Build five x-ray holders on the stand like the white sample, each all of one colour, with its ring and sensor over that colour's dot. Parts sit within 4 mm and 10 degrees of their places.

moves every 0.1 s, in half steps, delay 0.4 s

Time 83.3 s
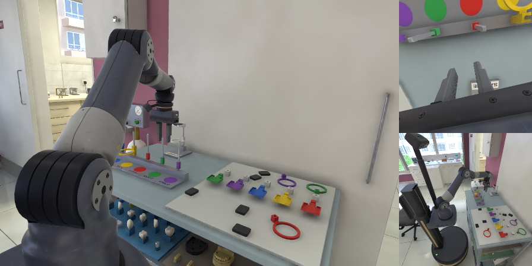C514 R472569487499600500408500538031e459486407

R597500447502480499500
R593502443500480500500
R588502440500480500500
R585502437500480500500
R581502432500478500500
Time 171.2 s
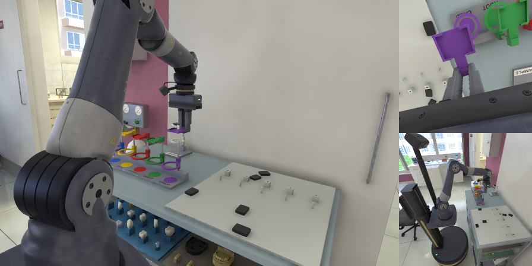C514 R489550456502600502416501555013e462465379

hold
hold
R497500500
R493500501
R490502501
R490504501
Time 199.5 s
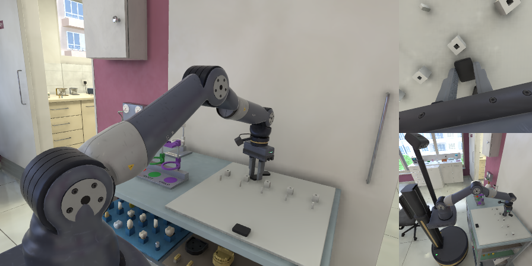C514 R558593460500600500444500583029e504506400

R496456501500496500500
R487438503500492500500
R465424509500480500500
R435422514499462498500
R407426518499448498500
R391436515499442498500
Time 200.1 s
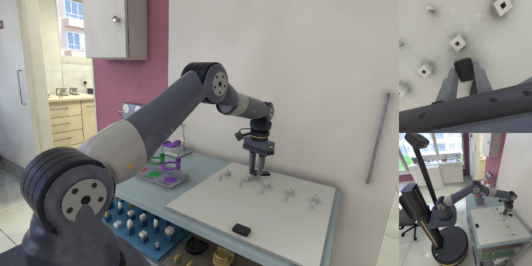C514 R557586460500600500442500582029e503505400

R380444514499436498500
R376452513499434498500
R377458508499432498500
R372458505499430498500
R374462504499432498500
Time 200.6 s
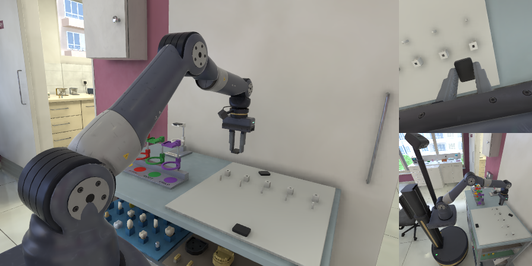C514 R535567464502600500413502550029e490489397

R371464504499430498500
R369466502500430500500
R372468500500432500500
R371470498502434499500
R368472498502436499500
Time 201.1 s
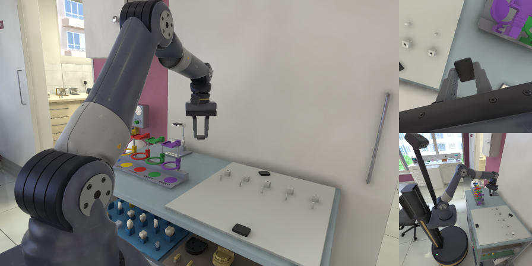C514 R497555467505600501402505480029e467473390

R377478498500442500500
R384486498500448500500
R406498499501464502500
R433512500501484502500
R462524499500496500500
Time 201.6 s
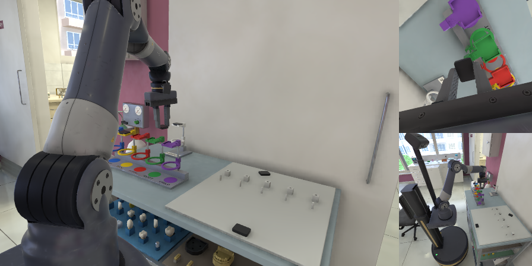C514 R461548468505600504432507427029e452467384

R485528497
R499520498
R502508499
hold
hold
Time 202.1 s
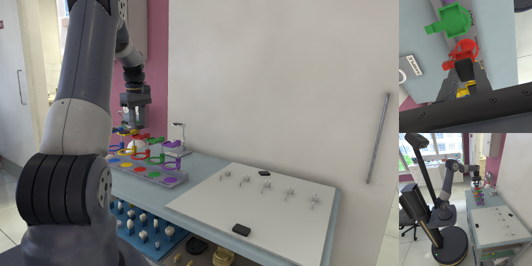C514 R445552468505600505445507416029e446467384

hold
hold
R503498497
R505500496
hold
R503498497
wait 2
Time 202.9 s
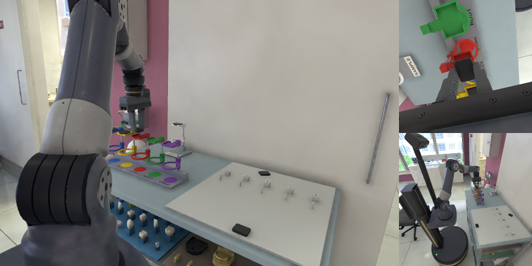C514 R445553468504600505445507417029e446467385

R502504499501500502500
R502508499
R504510499501498502500
R504510499
R502512499501500502500
R499512498501500502500
R502512499
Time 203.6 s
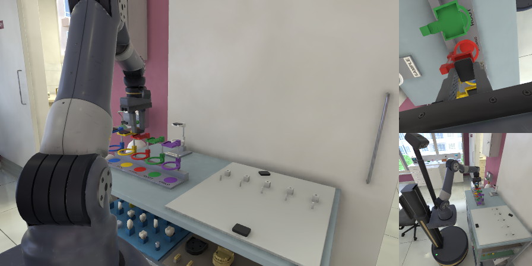C514 R445554468504600506445507417029e447467385

R502510499
R500506497
hold
hold
R502498499
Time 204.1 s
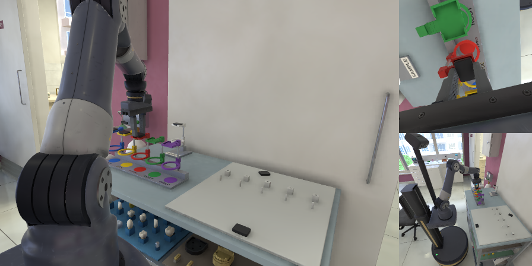C514 R446558469503600507446507416029e447468386

hold
hold
R502498499500500500515
hold
hold
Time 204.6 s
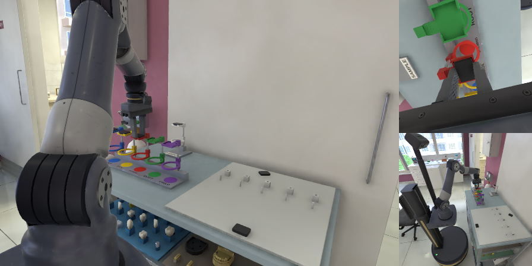C514 R446559468503600507446507416029e447468386

hold
hold
hold
R502486496
R503470495
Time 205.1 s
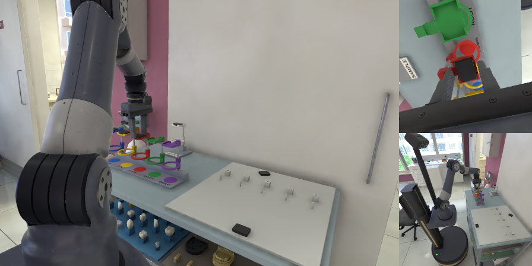C514 R446559469503600506446507416044e447468386

R509454489
R520448477
R540458457
R557476440
R570492428498500501500
R575504422
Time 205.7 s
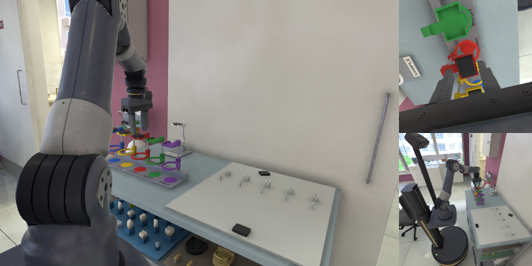C514 R447552467503600507446507416044e448466382

R578512419497500500500
R578516419
R578522419497502500500
R575524422
R576526420497500500500
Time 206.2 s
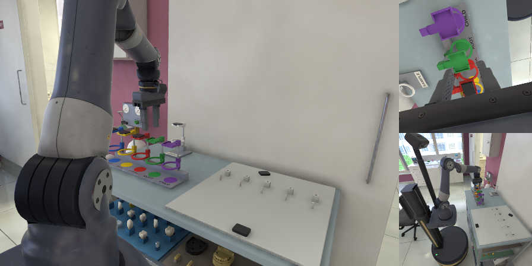C514 R464548449502600506446506416044e453459366

R576526420497500500500
R576528420497500500500
R575528422497500500500
R573530423
R575530422497500500500
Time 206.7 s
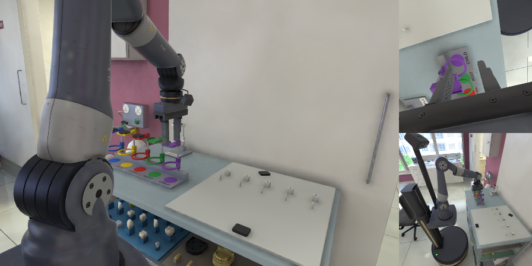C514 R485555428501600504445504416044e456457355

R575532424
R575534427496500498500
R575536424
R573536426
R573542426497502500500
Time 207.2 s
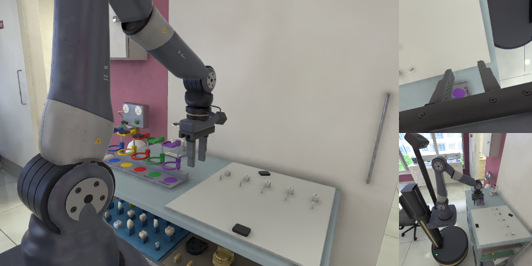C514 R503562408500600503445502416044e459456352

R569546430
R553548446
R536548466
R520540483
R506528495
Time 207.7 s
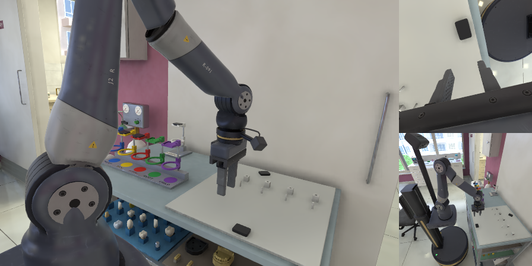C514 R525574386500600501445500417044e473459353

R500514500
R500504500
hold
hold
hold
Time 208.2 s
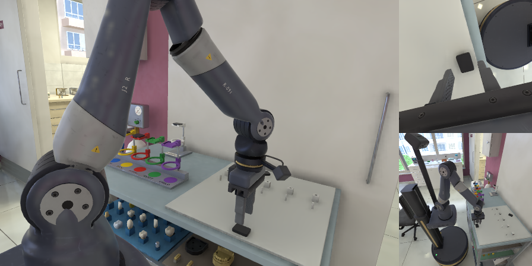C514 R531584379500600500445500417044e481462354

hold
R498500501
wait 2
R499500498
hold
R500502500
R498516501
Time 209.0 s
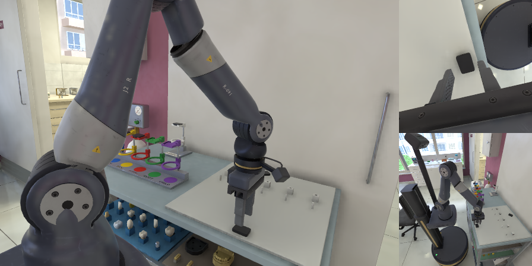C514 R531585379500600500445500417044e481462355

R498530501
R498536501
R500532500
R500518500
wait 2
R499498498
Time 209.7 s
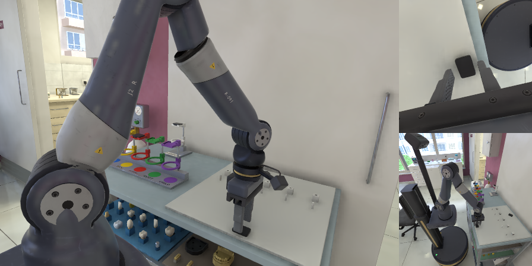C514 R531590379500600500445500417044e485464357

R499498498500500500460
R500498500500500500460
R500500500500500500461
hold
R499498498
R499486498
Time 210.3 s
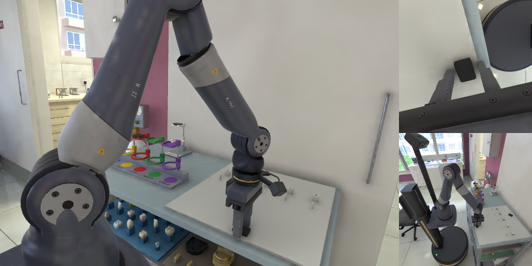C514 R531593379500600500445500417039e486465358

R500470500
R495450504
R489434512
R474428528
R459430544502498499500
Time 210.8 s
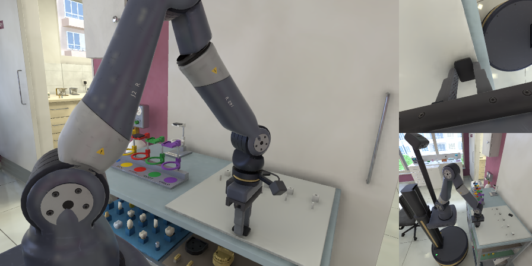C514 R531591379500600500445500417029e486465357

R446438557
R437446568503500500500
R434454573
R431458576
R432462577503500500500
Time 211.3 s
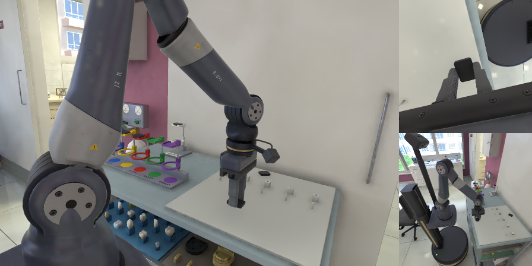C514 R525575386501600500445501416029e471459353

R432464577
R429466577503500500500
R429470577503500500500
R429472577
R429472580503500500500
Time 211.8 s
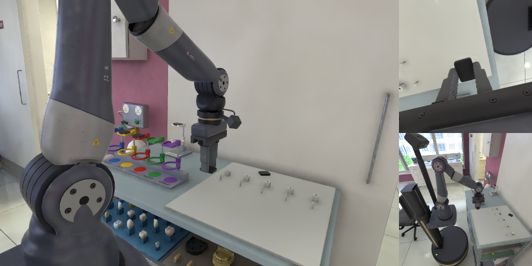C514 R508562405502600501445503417029e460457351

R429474580
R431476579503500500500
R429478580
R428480581503498500500
R431486576
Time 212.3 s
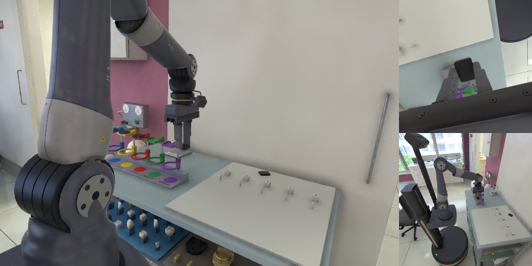C514 R488553427503600503445505417029e456457356

R435494572503500500500
R451510553
R471524531
R488528513
R497522503501500502500
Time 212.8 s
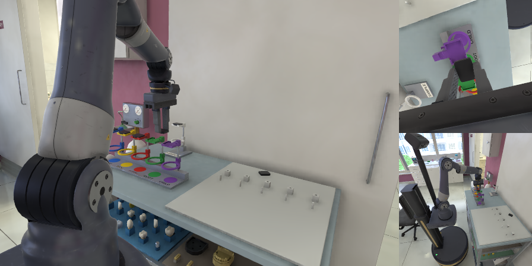C514 R467547451504600505446506416029e453461371

R502512499
hold
hold
hold
hold
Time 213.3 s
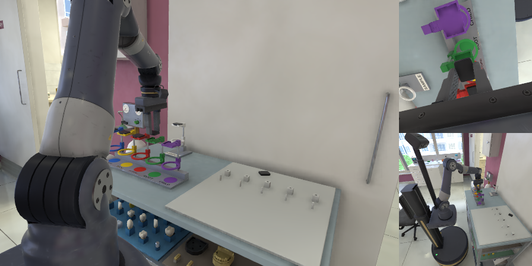C514 R461553458504600505445507417029e452463376

hold
R502498496
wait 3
R502504499
R502508499501500502500
R502510499
R500510500503500503500
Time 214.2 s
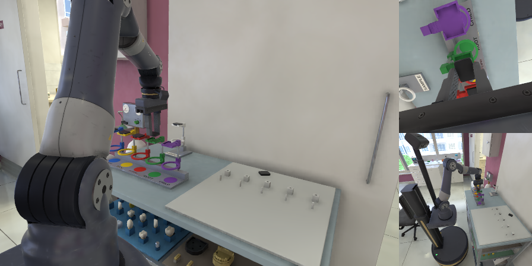C514 R461553457504600506445507417029e452463376

R500512500
R502514499
R502514499
R502510499
R502506499
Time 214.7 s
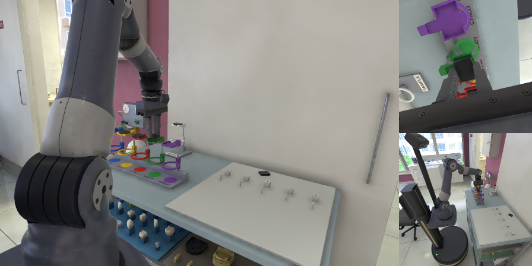C514 R461556458502600507445507417029e453463377

hold
hold
R502498499500500500515
hold
hold
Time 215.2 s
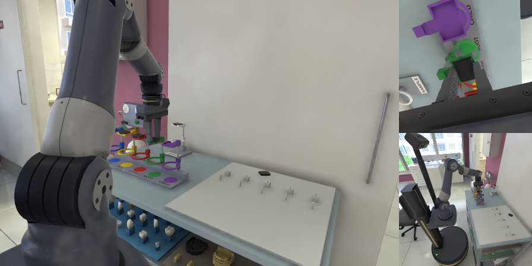C514 R461559458502600507445507417029e453464378

hold
hold
hold
R500486497
R503472497
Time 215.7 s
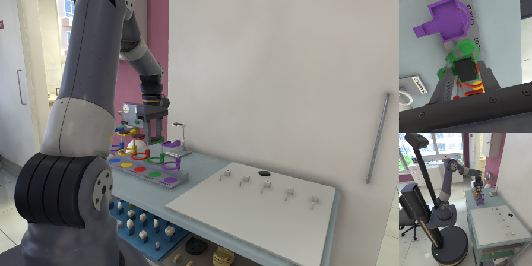C514 R462559458502600507445507417044e453464378

R518466500500498500500
R540468503499496498500
R569478506497490497500
R593490509495484494500
R606500512493482492500
R608506512495482491500
R607510510495482491500
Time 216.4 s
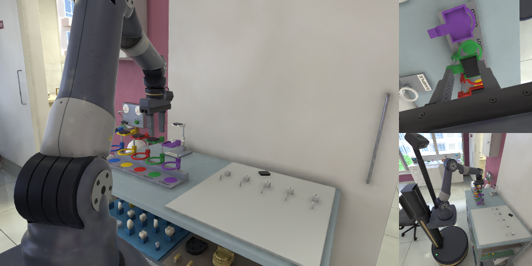C514 R466552458503600506446507416044e454463376

R607512510495480491500
R610514511495478491500
R607516510496480490500
R610518511496480490500
R608518512496478490500
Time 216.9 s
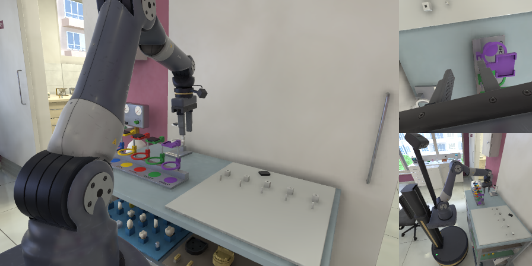C514 R493552462508600502461505408044e463468384

R606520512498478489500
R608522512497478487500
R606524512498480489500
R606526512498480489500
R603530511499480490500
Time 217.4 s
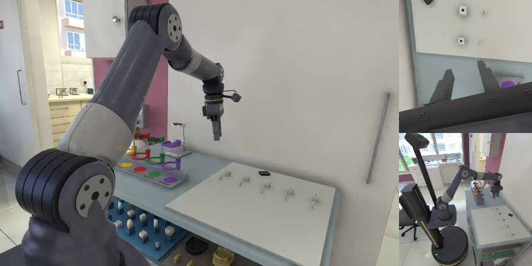C514 R526558465517599500483503401044e479480394

R601538510499480490500
R587546509501484489500
R576554508501486492500
R553560507500490494500
R527560503
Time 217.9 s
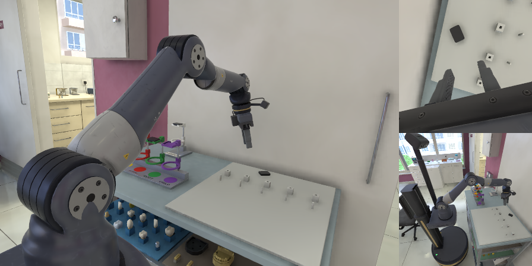C514 R555566469526597501503500400044e493495401

R510546499
R502528499502500499500
R499512498
hold
hold
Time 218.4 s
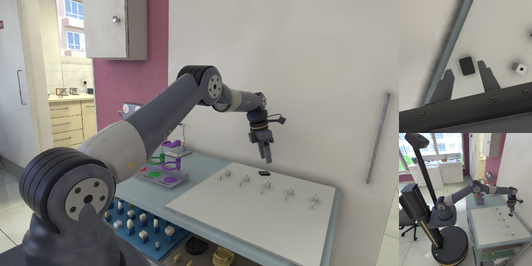C514 R570580470530595503512499401044e500507404

hold
hold
R499498498
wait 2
R497514500
R498530501
R500536500
R500530497
